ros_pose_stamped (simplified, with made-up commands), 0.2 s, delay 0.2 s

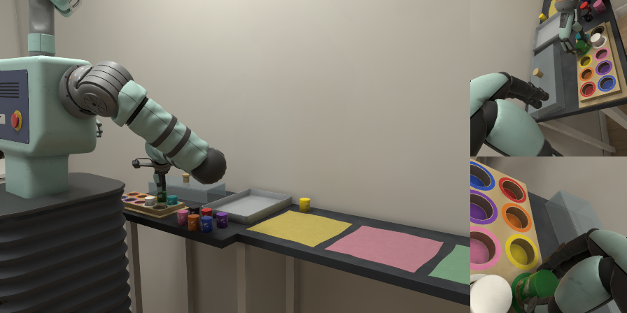R 379 1 48, 0 0 -100, 67 74 0, 26, tips 13 19 105, 18 57 106, 3 58 106. L 301 312 233, 0 0 -100, -58 82 0, 81, tips 13 10 103, 18 -89 104, 3 -90 105. Base. Camera -512 -1113 429, 74 65 -18, 66 -75 -2
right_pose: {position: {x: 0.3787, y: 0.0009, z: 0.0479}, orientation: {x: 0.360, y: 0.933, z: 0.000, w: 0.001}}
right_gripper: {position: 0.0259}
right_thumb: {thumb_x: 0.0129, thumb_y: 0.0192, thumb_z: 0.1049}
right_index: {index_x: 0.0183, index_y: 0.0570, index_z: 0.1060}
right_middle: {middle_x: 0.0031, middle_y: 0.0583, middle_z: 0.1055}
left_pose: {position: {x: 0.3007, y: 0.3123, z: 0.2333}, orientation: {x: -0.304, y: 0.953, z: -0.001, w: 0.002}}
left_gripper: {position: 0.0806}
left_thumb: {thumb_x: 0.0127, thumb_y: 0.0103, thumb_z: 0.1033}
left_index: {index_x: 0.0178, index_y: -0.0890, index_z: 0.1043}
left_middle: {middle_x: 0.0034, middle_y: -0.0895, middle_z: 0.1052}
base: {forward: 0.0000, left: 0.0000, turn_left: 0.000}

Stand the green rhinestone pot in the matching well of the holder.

right_pose: {position: {x: 0.3777, y: 0.0003, z: 0.0410}, orientation: {x: 0.360, y: 0.933, z: 0.000, w: 0.001}}
right_gripper: {position: 0.0113}
right_thumb: {thumb_x: 0.0157, thumb_y: 0.0352, thumb_z: 0.1009}
right_index: {index_x: 0.0166, index_y: 0.0450, index_z: 0.1021}
right_middle: {middle_x: 0.0032, middle_y: 0.0536, middle_z: 0.1042}
left_pose: {position: {x: 0.3005, y: 0.3121, z: 0.2334}, orientation: {x: -0.304, y: 0.953, z: 0.000, w: 0.002}}
